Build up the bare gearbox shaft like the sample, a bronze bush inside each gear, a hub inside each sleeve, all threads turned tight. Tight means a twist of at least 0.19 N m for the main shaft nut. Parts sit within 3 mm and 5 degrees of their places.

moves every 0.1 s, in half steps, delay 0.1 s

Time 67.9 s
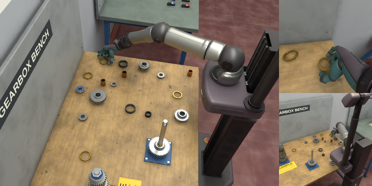C550 R462807574468585458421500561041t515508617i515585618m506544574r490540566l478539560e539709524

R499502497t500505492
R499506495t501505493i501496493
R499506495t501504495i501496495
R499506495t501504497i501496497
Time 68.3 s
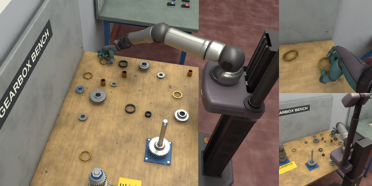C550 R462808574468585458421500561033t516514609i516580610m506544574r490540566l478539560e539709524

R500504496t500503499i499500500
Ri500497501m500500499r500500499l501500499
Rt499505500i500494500m500500497r500500497l501500497
Ri501494499
R501504498m500500497r500500497l501500497
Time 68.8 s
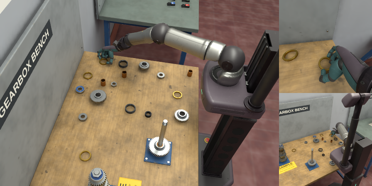C550 R462809573467585458421500561031t516515608i516579609m506544573r490540565l479539559e539710524

Rm500500497r500500497l501500497
hold
Rm500500497r500500497l500500498
Rm500500497r500500497l500500498
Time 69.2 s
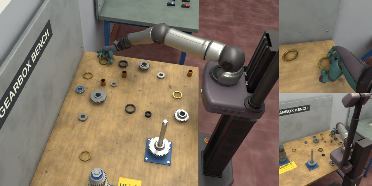C550 R462809573468585458421500561032t516515608i516579608m506544569r490540561l479539555e539710524

R502494497
R502480497m500500497r500501498l500501498
R507462483502496501500
R518448466502490501500m500500497r500501498
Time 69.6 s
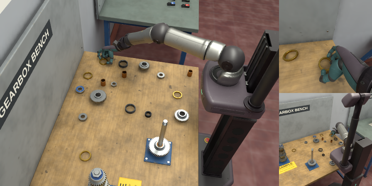C550 R462808573468585458421501561032t515515608i516579609m506544565r490540558l479540552e539709524

R534442439500484500500
R548440412500480500500m500501498r499501499l500501499
R558438390500478500500
R562440379500478500500
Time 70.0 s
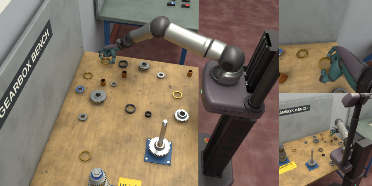C550 R467799564471585456416500555032t515515608i516579609m506544563r490541557l478541551e537697520

R566442374500478500500r500502499l500501500e495402434
R568444373498476499500
R568444373498476499500
R567444375498476499500
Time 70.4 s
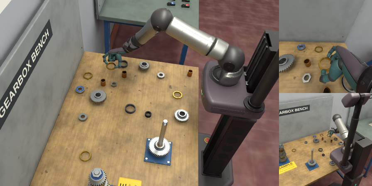C550 R477790543476585453410499544032t515515608i516579609m506545562r490543556l478542551e536680510

R567442375498476499500
R567440375498476499500
R568438378498476499500e526420436
R567436379498474499500
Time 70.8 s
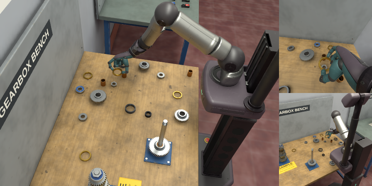C550 R488781523482585450406500533032t515515608i516579609m506545562r490543556l478542551e539666500

R566434381500474500500
R566430381500472500500
R567426384500470500500
R565424387498468499500
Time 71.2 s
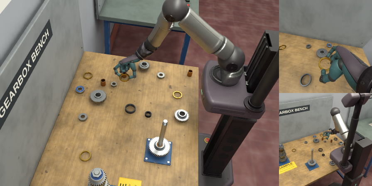C550 R498770504489585449402499519032t515515608i516579609m506545562r490543556l478542551e545653490

R564420389498466499500
R564420389498466499500
R564418389498466499500e588426450
R565420387498464499500
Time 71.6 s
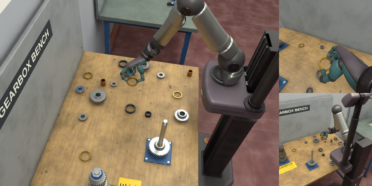C550 R508758486499585447400500501032t515515608i516579609m506545562r490543556l478542551e556640481

R566424385500464500500
R565430383500462500500
R566438381500464500500
R566446377498464499500
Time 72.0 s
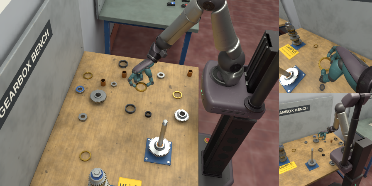C550 R519746467509585448402500482032t515515608i516579609m506545562r490543556l478542551e572628474

R567454375498466499500t501506499i500495500
R567462372500466500500
R568470370500466500500
R570476367500466500500
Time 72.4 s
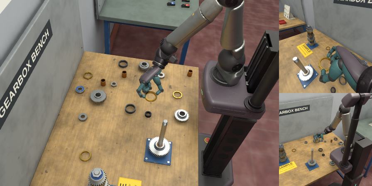C550 R530739446519585451407500463032t516515608i515579610m506545562r490543556l478542551e586622471

R567486372498466499500
R561496381498468499500
R550506404500472500500
R535514433500478500500
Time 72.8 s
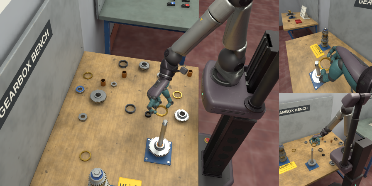C550 R540737426529585455416500446032t516515608i515579610m506545562r490543556l478542551e594620470

R521516461500486500500
R510510483
hold
hold
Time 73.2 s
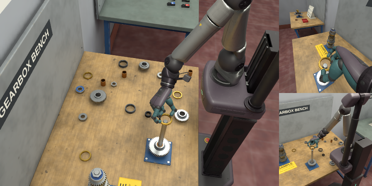C550 R543739419532585458420501440032t516515608i515579610m506545562r490543556l478542551e591621467

hold
hold
hold
R502500504
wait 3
R501504505497498501500
R503508506495498501500
R502516508495500501500
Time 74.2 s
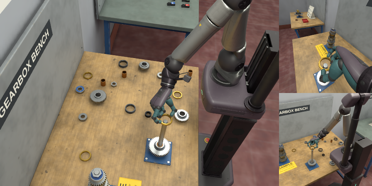C550 R544739419532585458420500440032t516515608i515579610m506545562r490543556l478542551e591621467

R503522506
R502532504
R503542502e454522472
R502556501e438532463
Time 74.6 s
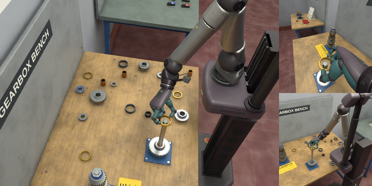C550 R544743419532584456420499440032t516515608i515579610m506545562r490543556l478542551e586623465

R501570503e425544458
R501590503e405562453
R502606504e392582447
R503620502e384600445
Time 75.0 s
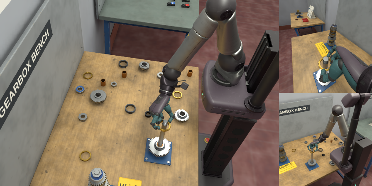C550 R543753419532584456420499440032t516515608i515579610m506545562r490543556l478542551e575629459

R502626504e385614446
R502624504499500502500e396618452
R502616504
R503598502
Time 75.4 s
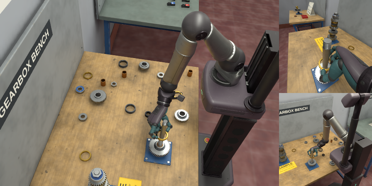C550 R543773419532584456420499439032t516515608i515579610m506545562r490543556l478542551e556646450

R503578502
R503556502
R503538502
R502528501
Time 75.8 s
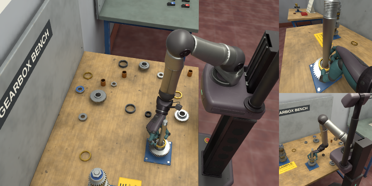C550 R544788419532584456421498439032t516515608i515579610m506545562r490543556l478542551e546661447

R502522501
R502516501
hold
hold
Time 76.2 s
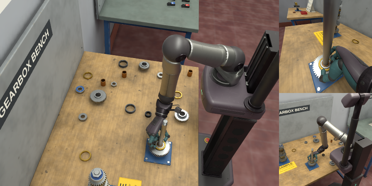C550 R544792419532584456420498439032t516515608i515579610m506545562r490543556l478542551e544665446

hold
Rt499505499i501494498
Rt499503502i500497504m500500501
Rt500496510i499509512m500499504r500500501
Rt496485515i498521514m500498507r500497503l500500501
Rt499476512i499522509m500498508r500498506l501498505
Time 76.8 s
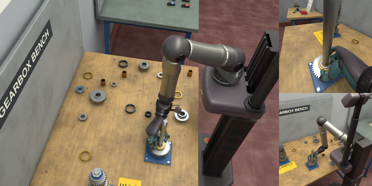C550 R544792419532584456420498439036t517513615i515585619m506544565r490543556l478542551e544666446

Rt499479505i501516502m500499507r500498508l501497507
Rt497484500m500501505l500499504
Rt499493499r500500504l500500502
Ri500501500l500500502
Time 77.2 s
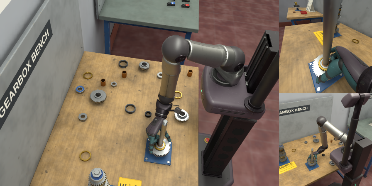C550 R544793419532584456420498439070t515489623i515605624m506543573r490540565l478540557e544666446

Rt500499500
hold
R501496503t500506502i500490502
R496480511t500506502i500494502
R488462521t500510502i500493502m500500499r500500499l501500499e515464514
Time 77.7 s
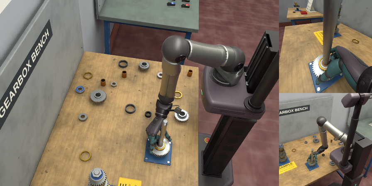C550 R544793419532584456420498439070t515488623i515603624m506544574r490540566l478539559e544666446

R482444531t500505500i500495500m500500501r500500501l501500500
R476438537i500496500
R461448542500502500500t499502499i500498499m500500501r500500501
R442464547500506500500t499503500i500499500m500500499r500500499
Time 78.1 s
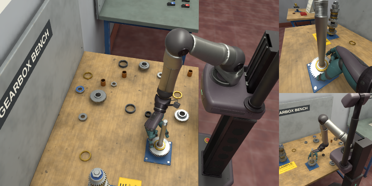C550 R541785423532584456420498440057t516497625i515594626m506544575r490540566l479539559e546659449

R416482552500508500500t500509501i500493501m500500497r500500497l500500498
R398494558499510497500t500501500i499500500m500500499r500500499l500500501e480508534
R383504563498510499500i500502500m500500501r500500501e471522534
R378510565498510499500i500504499e467534532
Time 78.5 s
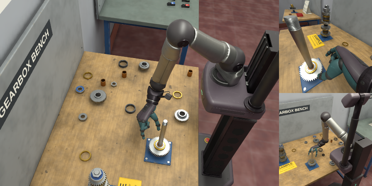C550 R529781431530584454418498442049t515503625i515591626m506544573r490540565l479539558e546655456

R375514566500510500500
R376516564500512500500
R375518566500512500500
R376518564500514500500
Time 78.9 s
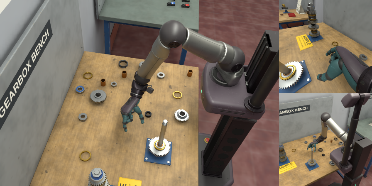C550 R509783441528583452415499447054t515500624i515594625m506544574r490540566l479539560e541661461

R376518564500516500500
R378518565500518500500
R380514569500526500500
R383510572498532499500
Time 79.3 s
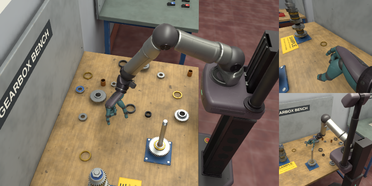C550 R488787451525583450411499454054t515500624i515594625m506544574r490540566l479539560e535670467

R383506575498536499500
R382506574498532499500
R380510573500528500500
R381514567499524502500
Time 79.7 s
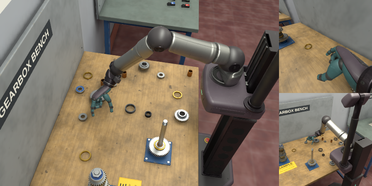C550 R469788463517582446405500470054t515500624i515594625m506544574r490540566l479539560e531678474

R389520558499522502500
R404524545499520502500
R430528524500516500500
R457528509500512500500
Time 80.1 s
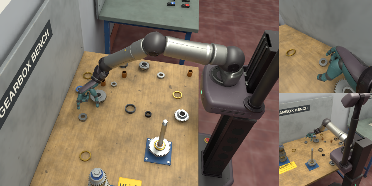C550 R450791472511582444402500482054t515500624i515595625m506544574r490540566l479539560e528690480

R480520498
hold
hold
hold
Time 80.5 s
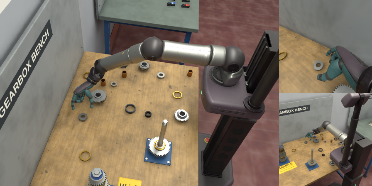C550 R444795473508582443401501487054t515500624i515595625m506544574r490540566l479539560e527697481

R502498501
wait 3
R503508495t500505500i500495500
R503518488
R504532477t500505500i500495500
R505538473t500505500i500495500
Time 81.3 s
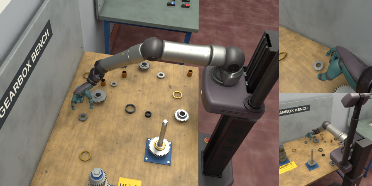C550 R444796473508582443401500487049t515503624i515591625m506544574r490540566l479539560e527698481

R507540472t500505500i500494500
R505536475t500505500i500495500
R505528480t500504500i500495500
R504520486t500504500i500495500
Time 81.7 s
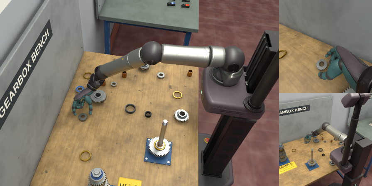C550 R444803468508582443401501487040t515509624i515584625m506544574r490540566l479539560e527702479

Rt500504500i500495500
Ri500495500
Rt500503500i500495500
Rt500504500i500495500
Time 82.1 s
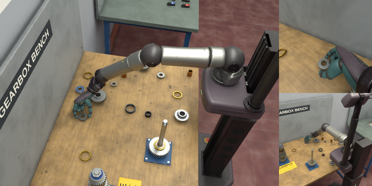C550 R444805466508582443401500487033t515513624i515578625m506544574r490540566l479539560e527704478

Rt500504500i500495500
Rt500504500i500501500
Rt500503500i500497500l500500499
Rt501508499i501491499m500500498r500500498l500500498
Rt501513498i502485497m500500497r500500497l500500497
Rt501513498i502485497m500500497r500500497l501500497
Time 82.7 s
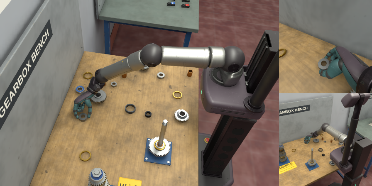C550 R444805466508582443401500487027t515517624i515575626m506544573r490540565l479539559e527704478

Rt501515498i501484497m500500497r500500497
Rm500500497r500500497l501501498
Rm500500497r500500497l500500498
R502496501m500500497r500500497l500500498
R502484501m500500497r500500497l500500498
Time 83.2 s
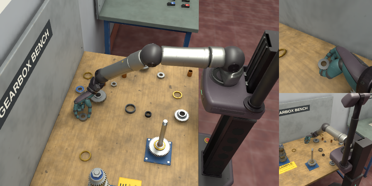C550 R444805466508582443401500487027t515517625i515574625m506544568r490540561l479540555e527704478

R505468499
R520448493499498502500m500500497r500501498l500501498
R539434486499496502500
R564422475500494500500
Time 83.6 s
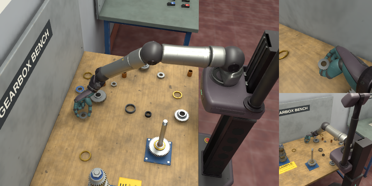C550 R446801466508582443401500487027t515517625i514573625m506544565r490541558l479541553e527700478

R583414466500492500500t501515497m500501498r499501499l500501499
R598410460500492500500
R605410456500492500500e540380456
R608412455500492500500r500501499
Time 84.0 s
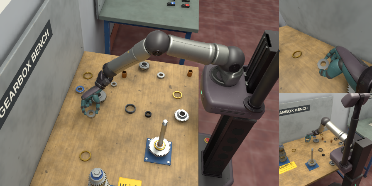C550 R458788460509582444401500484027t515517624i514573625m506545563r490542557l478542551e530682473

R609414453498492499500
R611414454498490499500
R611414454499490497500
R611414454499490497500
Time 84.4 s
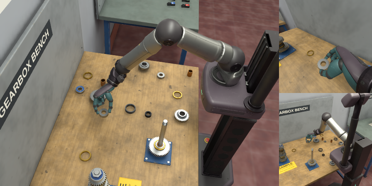C550 R476774453511582444402499480027t515517624i514573625m506545563r490542556l478542551e539663466

R609414453499490497500
R609414453500490500500
R608414455500490500500
R609414453500490500500
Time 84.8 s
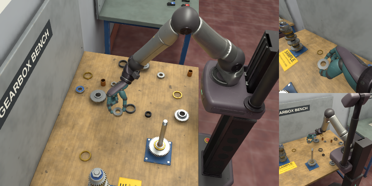C550 R493760445514582445403500475027t515517624i514573625m506545563r490542556l478542551e551647463

R609414453498488499500e605418495
R606412451498488499500
R604410450498486499500
R601410448500482500500
